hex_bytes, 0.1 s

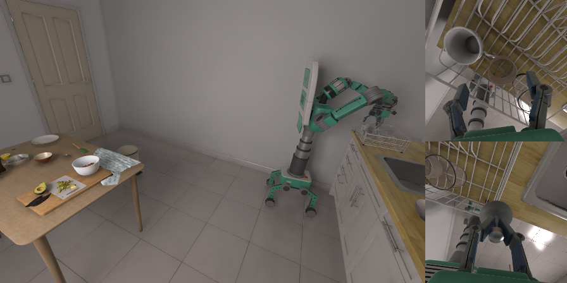R 1438 497 1504, 0 100 0, -27 0 -96, 8. L 1583 564 1748, 1 100 0, 41 0 -91, 100. Base. Camera 1619, 3 44 90, 100 -6 0

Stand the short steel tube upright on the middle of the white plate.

800800800800800800FF67E882B8C07FB80283323D800800800
